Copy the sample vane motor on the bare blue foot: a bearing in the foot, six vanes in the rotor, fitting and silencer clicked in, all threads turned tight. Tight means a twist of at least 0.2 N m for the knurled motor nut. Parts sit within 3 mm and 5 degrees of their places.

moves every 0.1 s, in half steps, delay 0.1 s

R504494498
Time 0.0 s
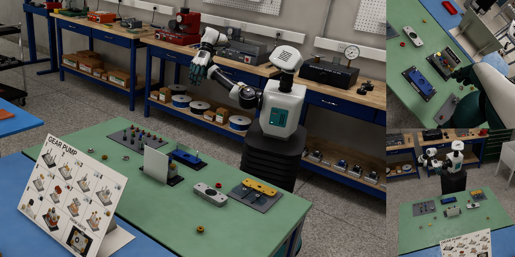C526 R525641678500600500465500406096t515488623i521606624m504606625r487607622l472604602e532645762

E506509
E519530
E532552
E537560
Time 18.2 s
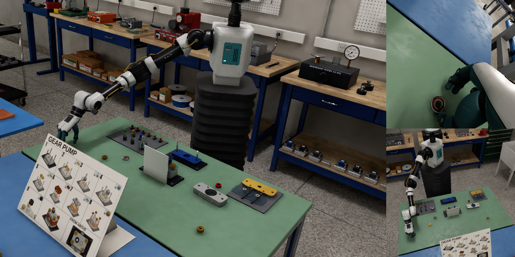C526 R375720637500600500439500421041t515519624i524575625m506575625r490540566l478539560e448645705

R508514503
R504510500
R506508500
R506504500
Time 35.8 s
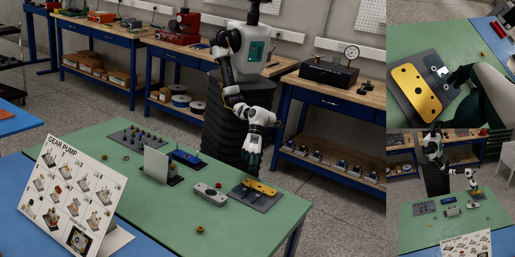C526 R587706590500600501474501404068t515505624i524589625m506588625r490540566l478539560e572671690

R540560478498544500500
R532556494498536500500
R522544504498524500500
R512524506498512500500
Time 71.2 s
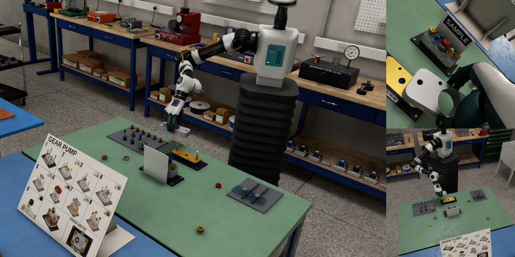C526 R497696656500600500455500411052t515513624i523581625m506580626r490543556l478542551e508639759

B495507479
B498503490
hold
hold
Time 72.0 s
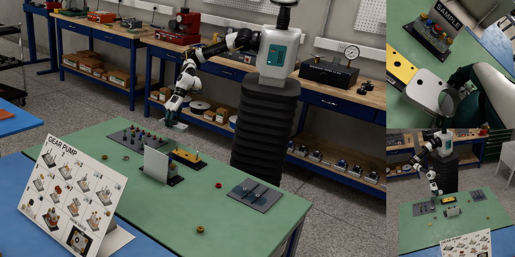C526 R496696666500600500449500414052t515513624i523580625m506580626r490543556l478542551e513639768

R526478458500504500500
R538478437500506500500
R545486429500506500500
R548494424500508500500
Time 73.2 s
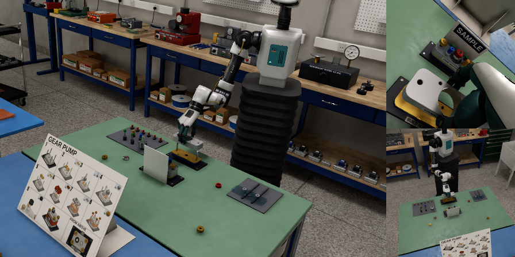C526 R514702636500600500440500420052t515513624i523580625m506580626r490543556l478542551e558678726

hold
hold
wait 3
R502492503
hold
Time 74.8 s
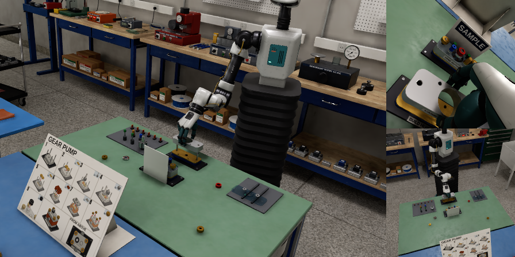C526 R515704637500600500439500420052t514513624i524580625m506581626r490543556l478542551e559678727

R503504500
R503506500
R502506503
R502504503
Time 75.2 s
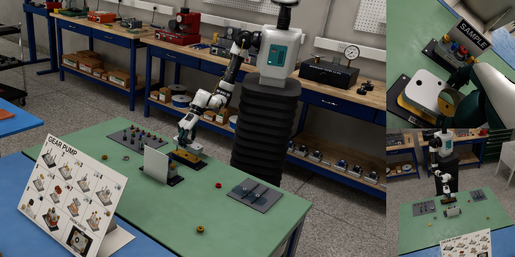C526 R515706637500600500439500420052t515513624i524580626m506580625r490543556l478542551e559678727

R501498502498500501500
hold
hold
R503510500
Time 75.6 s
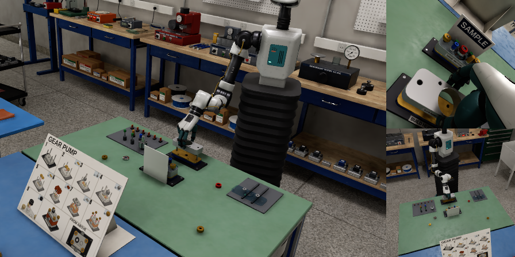C526 R514707637500600499439500421052t515513624i524580626m506580625r490543556l478542551e560679728

R503528500
R502542503
R501538502
R501528502
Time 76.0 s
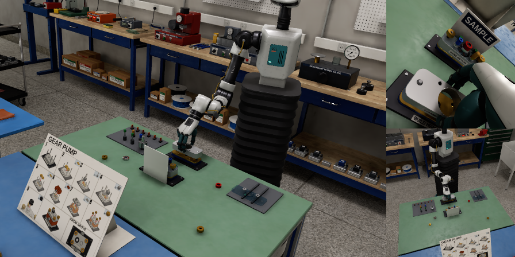C526 R514713637500600499439499421052t515513624i524580626m506580625r490543556l478542551e561679729

R503514500
Rt501523496
hold
hold
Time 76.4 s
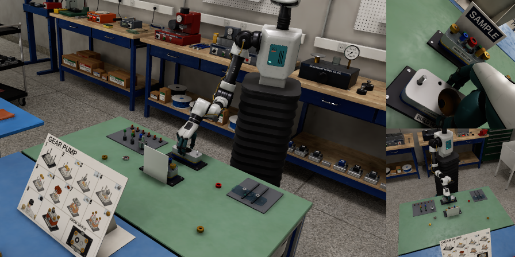C526 R515717637500600499439499420053t515513624i524580626m506580625r490543556l478542551e562679729

R501496502t501517498i499492499m499491498
Rt500506500i500497500m500497500
R501494502t500499500i500501500m500501500
Rt500497500i500503500m500503500
Rt500495500i500505500m500505500
Rt500494500i500507500m500507500r500498504l500498504
Rt500496500i500504500m500504500r500499503l500499503
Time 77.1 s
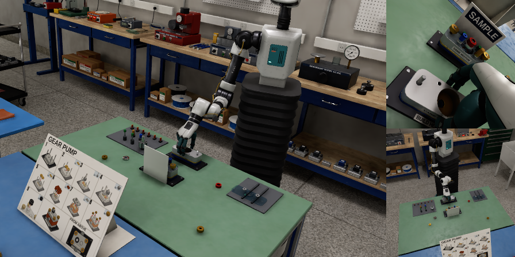C526 R514716637500600499439499420059t515509625i524583626m506584626r490543556l478542551e562679729

Rr500498507l501498506
R503498500r500499504l501500503
R503500500r500500504l500500503
Rr500500502l500500502
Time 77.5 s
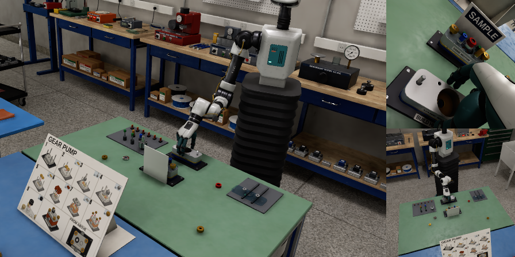C526 R514716637500600499439499420067t515506625i524588626m506588626r490541562l479540556e562679729

Rr500500502
Rt500501500r500500502
Rr500500502l500500501
Rr500499501
R503488500r500499501
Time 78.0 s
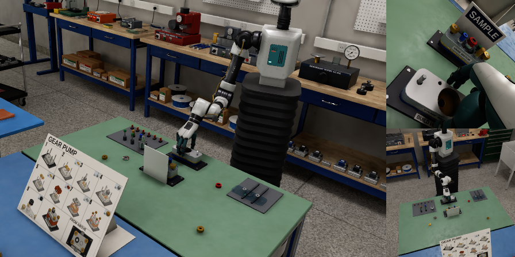C526 R514717637500600499439499420067t515506625i524588626m506588626r490541565l478540559e562679729

R503472500l501499501
R503466500
hold
hold
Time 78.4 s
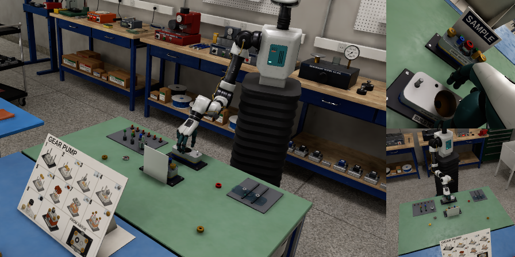C526 R515713637500600499439499420066t515506625i524588626m506588626r490540566l479539560e561679729

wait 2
Rt500498500i499503500m500495498
Rt500492500i496509500m499480490
Rt500486499i494514499m499461470
Rt500484498i494514498m500463455
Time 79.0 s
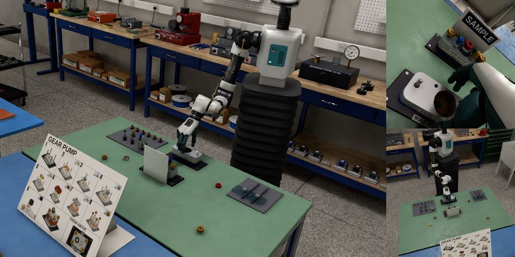C526 R515713637500600499439499420067t515502625i522594626m506574620r490540566l479539560e561679729

Ri495509498m501478461
Rt500494499
Rm500499492
hold
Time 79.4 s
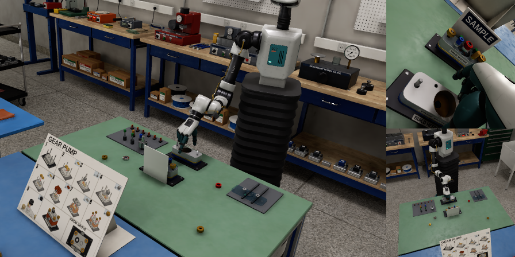C526 R515713637500600499439499420071t515488623i516605624m506544577r490540566l479539560e561679729

Rm500500499
hold
R492486503t500515502i499483502
R473468508t500516502i499482502
R445452516t500514501i500485501
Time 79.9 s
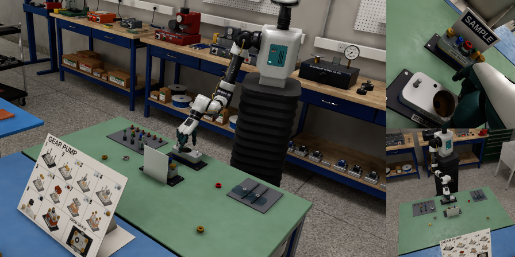C526 R514711637500600499439499420060t515495625i515596625m506544574r490540566l479539560e561679729

R415448526t500509500i500489500
R389454535t500509500i500489500
R371464541t500511500i500489500
R361474544t500510500i500488500
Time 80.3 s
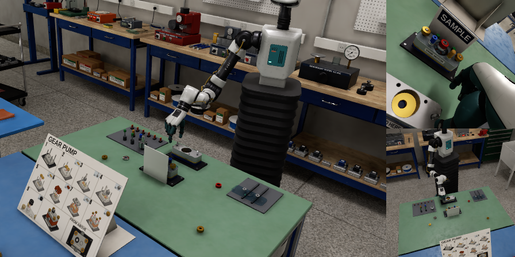C526 R496703642500600499439499420038t515509625i515580626m506544574r490540566l479539560e544673734

R361484544t500508500i500488500
R373494540500502500500t500508500i500494500
R391502534t500510500i500495500
R418512527t500502499i500495499
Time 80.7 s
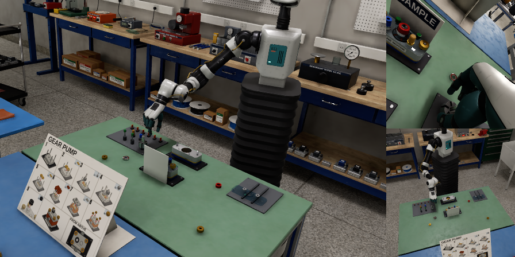C526 R470701650501600500439500421022t515520625i515569626m506544574r490540566l479539560e525660741

R446522518t500507498i501489497m500500498r500500498l500500498
R468524511501500502500t500503499i500497499m501500500r499500500l500501500
Rt501510498i501494498m500500499r500500499l500500499
R498502501t501515497i501490497m500500497r500500497l500500498
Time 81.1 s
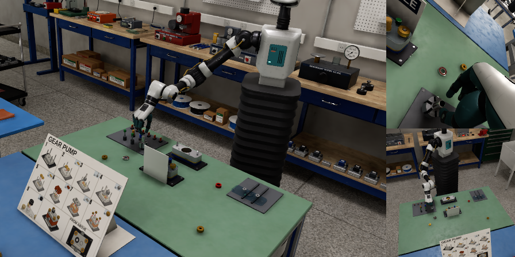C526 R460706654501600500439500421011t515526624i516562624m507544573r490540565l479539559e521656739

Rt499500501i499505501m500500501r500500501l500500501
R503498500t499495502m500500502l500500501
Rm500500502r500500502
R506502501m500500501
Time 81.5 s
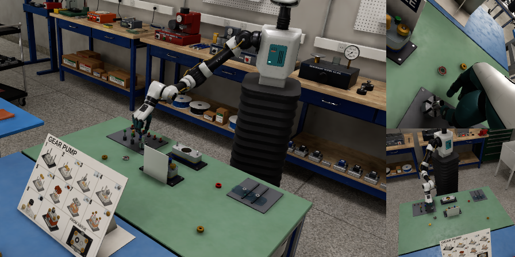C526 R459706654500600500439500421010t515529624i515565625m507544574r490540566l478539559e521657739

R506508501
R506516501
R503520500
R503522500
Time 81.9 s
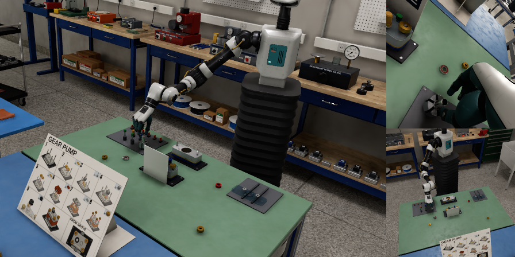C526 R460709654500600500439500421013t515527625i515566625m507544575r490540566l478539559e522658738

R504522502
R503514500
R503508500
hold
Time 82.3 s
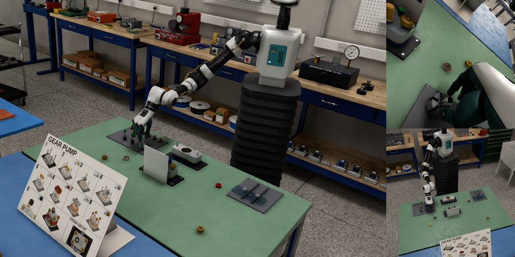C526 R460712654500600500439500421013t515527625i515566625m507544575r490540566l478539559e524659737

hold
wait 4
R503494500
hold
hold
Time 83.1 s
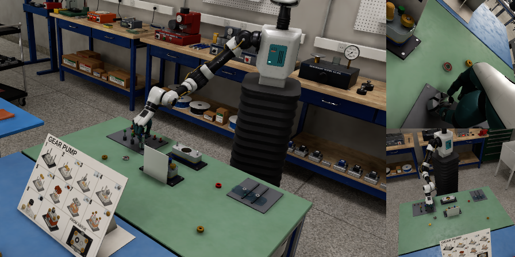C526 R460713654500600500439500421013t515527625i515566625m507544575r490540566l478539559e524659737

hold
Rt500506500i500497501
hold
Rt500506500i500495500
Rt500505500i501493500
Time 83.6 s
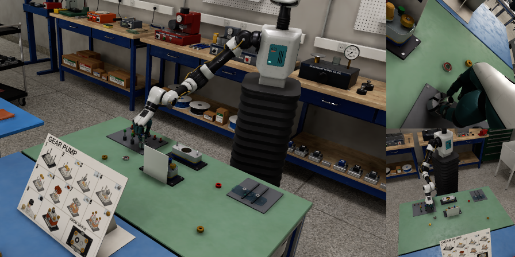C526 R460713654500600500439500421007t515532625i515564626m507544575r490540566l478539559e524659737

Rt500505500i501493500
Rt500500499i501494500
Rt501504498i501495498
Rt501511496i502489496m500500498r500501498l501500499
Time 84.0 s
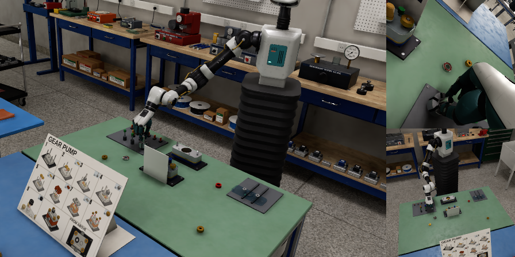C526 R460713654500600500439500421003t515533625i516560627m507544575r490540566l478539559e524659737

Rt502518494i503485493m500500497r500500497l501500497
Rt502519494i503484494r500500497
Ri502484494m500500497r500500497
R503488500m500500497r500500497l501500498
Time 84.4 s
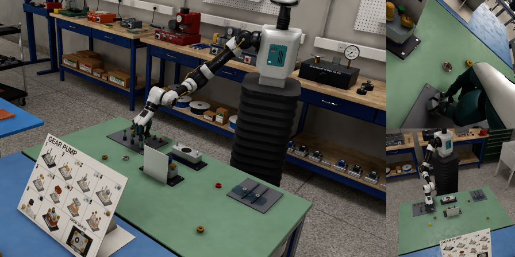C526 R460713654500600500439500421001t515535624i517558625m507544572r490540563l479539557e524659737

R503480500t501512496i501488496m500500497r500500497l501501498
R501472502t501507498i501492497m500500497r500500497l500501498
R503470500m500500497r500500497l500500498
R503474500t501509497i502490496m500500497l500500498
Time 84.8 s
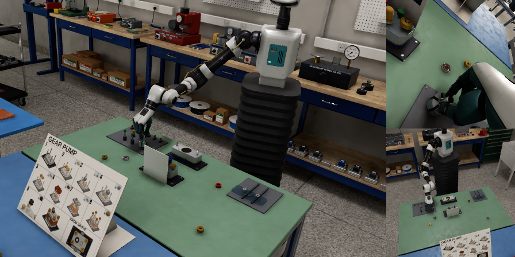C526 R460710654500600500439500421002t515535624i516559626m507544568r490540560l479540554e523659738

Rt501512496i502488496m500500497r500501498l500501498
Rt501513496i502487496m500500497
Rt501515495i502485495l500501499
Rt501516495i502483494m500501498r499501499l500501499
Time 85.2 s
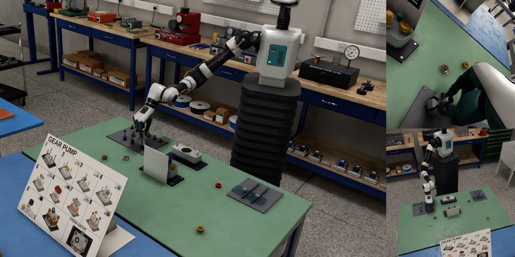C526 R460708654500600500439500421001t516535624i516559626m507544564r490541557l479541552e522658739

R506482498t501517494i503483493
R513458498r500501499
R533432490500498500500r500501499
R564420482
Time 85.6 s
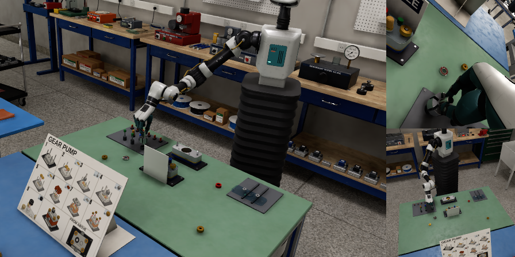C526 R461704653500600500439500421001t515535624i516558625m507545563r490542557l478542551e522657739

R597424473500496500500
R622438463500496500500
R638456457502496499500
R645472454502496499500
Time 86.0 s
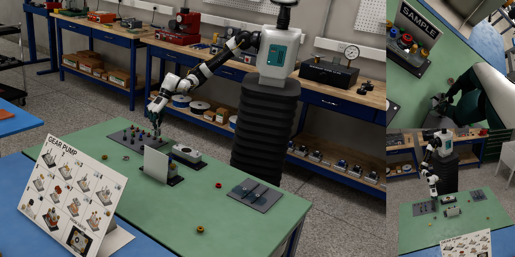C526 R480692648500600500441500419001t515535624i516558625m507545563r490542556l478542551e523658742

R645484454502496499500
R639498456502496499500
R620516463
R584538475502498499500
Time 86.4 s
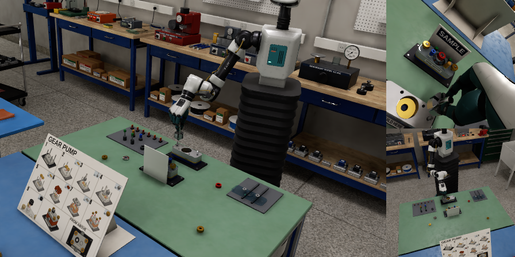C526 R506690639500600501443501418001t515535624i516558625m507545563r490542556l478542551e542672730

R546554488
R518558497
R506546501
hold
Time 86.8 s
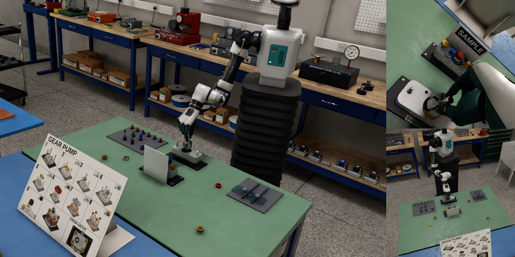C526 R514700637501600502443502418001t515535624i516558625m507545563r490542556l478542551e556677726

R503504500
R503494500
hold
hold
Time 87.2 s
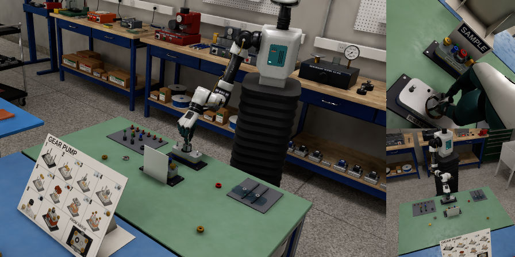C526 R515703637501600501443501418001t515535624i516558625m507545563r490542556l478542551e558678727

R501496502500496500500
R503498500498494501500
R503502500
R503506500
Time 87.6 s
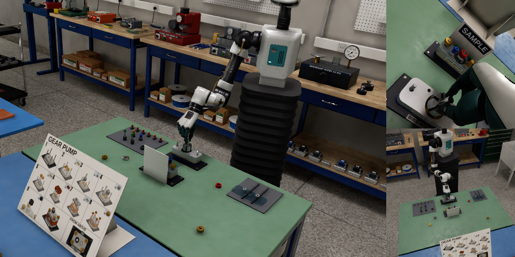C526 R514703637500600501445501416001t515535624i516558625m507545563r490542556l478542551e557678727

R503508500
R503508500
R503506500
R503506500
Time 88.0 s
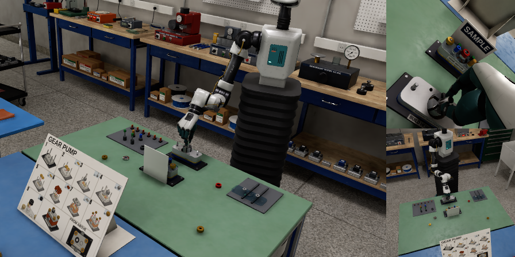C526 R515705637500600501445501416001t515535624i516558625m507545563r490542556l478542551e558678728

R503506500
R503508500
R501506502
R501506502
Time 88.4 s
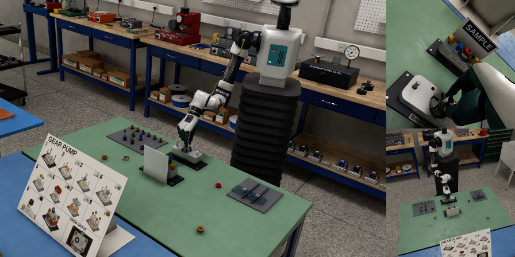C526 R515708637500600501445501416001t515535624i516558625m507545563r490542556l478542551e558678728

R501506502
R503508500
R503508500
R503506500
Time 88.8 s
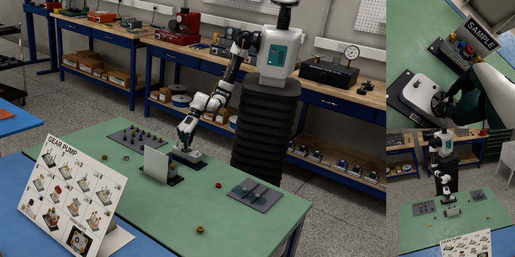C526 R515710637500600501445501416001t515535624i516558625m507545563r490542556l478542551e559678729

R503502500
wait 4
R503498500
hold
hold
R503500500t501510497i502491497
Rt500501500i500499500
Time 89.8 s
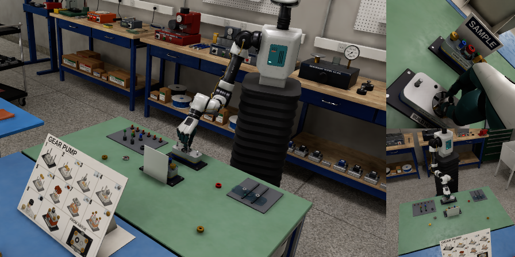C526 R515711637500600501445501416001t515535624i516558625m507545563r490542556l478542551e559679729

Rt500498500i500502500
Rt500496500i499504500
Rt500494500i499505500m500500502r500499502l500499501
R501498502i499505500m500498504r500499504l501498503
Ri500503500m500499507l500498505
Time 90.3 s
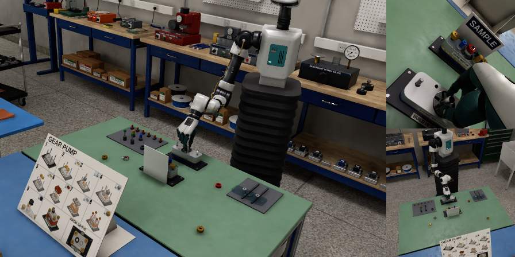C526 R515711637500600501445501416009t515530624i515564626m507545564r490542557l478541552e559679729

Rt500499500i500501500m499500505r500499506l500500504
Rm499500503r500499505l500499503
Rm500500502r500499505l500500502
Rm500500502r500500502
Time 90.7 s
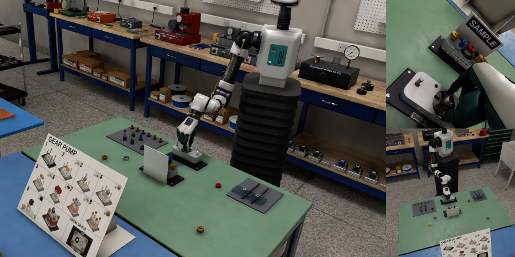C526 R515711637500600501445501416011t515528624i515566626m506544570r490540564l478540557e559679729

Rm500500502r500500502l501500502
Rm500500502
Rm500500502
Rm500500502l500500501
R503484500t500502499i500497499m500500502
R503458500t501508498i501492498m499500500r500500498l500500499
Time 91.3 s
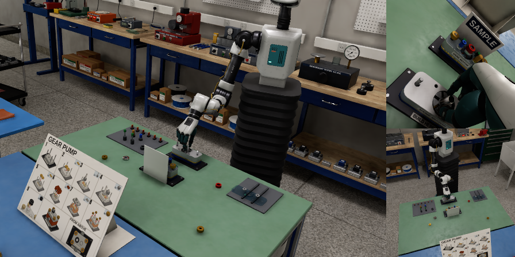C526 R515711637500600501445501416011t515528624i515566626m506543573r490540566l479539559e559679729

R498428504500504500500t500502499i500497499m500500501r500500499l501500500
R491408512500514500500t501507499i501493499m500500499r500500498l500500499
R474414532500536500500t501510497i502490497m500500497r500500497l500500497
R450442560500562500500t501513496i502487496l500500497
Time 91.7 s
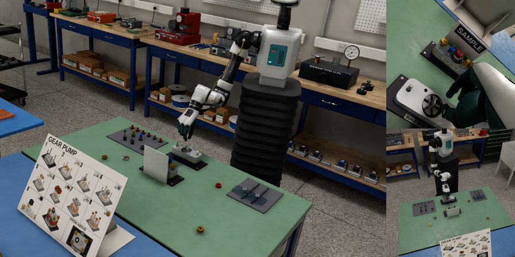C526 R513698638500600500440500420002t516534623i516559624m506543573r490540565l479539558e556678728

R429476583500582500500t499496501i499504501m500500502r500500502l500500502
R421498594500592500500t499491503i498509503m500500502r500500502l500500502
R419512593500594500500i498509503m500500502r500500502
R419524593500594500500m500500501r500500501l500500501
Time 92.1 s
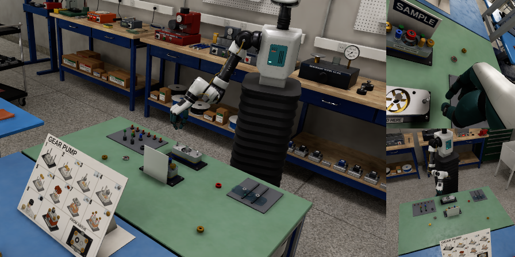C526 R500694654501600499408501461002t515534623i516559625m506543573r490540565l478539559e549676733

R421538589501594502500
R428556584503594500500
R441566569503588500500
R458572551501578502500
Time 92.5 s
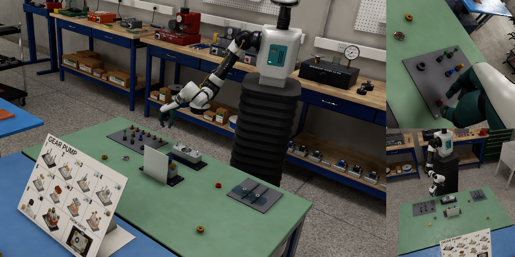C526 R485702670501600499402501522006t515532624i515562625m506543574r490540566l478539559e542672738

R474570532501564502500
R488564517501550502500
R498546507503532500500
hold
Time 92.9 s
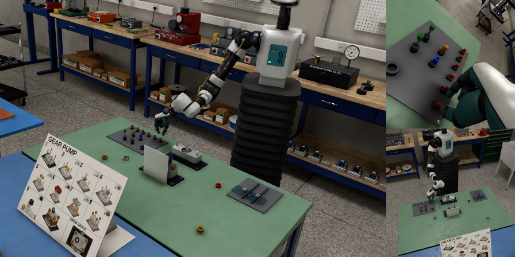C526 R480716676500600499419500558006t515531624i515562625m506543574r490540566l478539559e542672732

R503504500500504500500
hold
hold
hold
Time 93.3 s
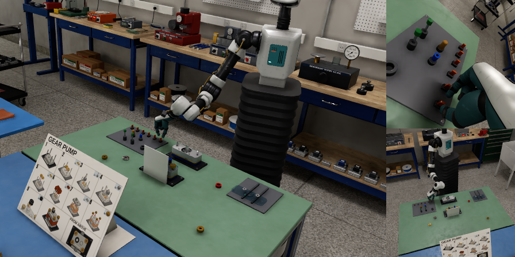C526 R480718676500600500421500562006t515531624i515562625m506543574r490540566l478539559e543672729

hold
R500496500
hold
R500496500
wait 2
R503502500
R503508500500498500500
R506518501
R503522500
